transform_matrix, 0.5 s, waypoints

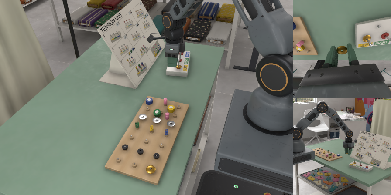R 456 -250 110, 1 1 -100, 21 -98 -1, 28. Base. Camera 153 664 701, 33 -70 -63, -92 -40 -4
matrix: 0.977 0.214 0.008 0.456 0.214 -0.977 0.008 -0.250 0.010 -0.006 -1.000 0.110; gripper: 0.028
base: 0.000 0.000 0.000

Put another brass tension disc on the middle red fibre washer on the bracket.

matrix: 0.977 0.215 0.006 0.469 0.215 -0.977 0.000 -0.402 0.006 0.001 -1.000 0.092; gripper: 0.023
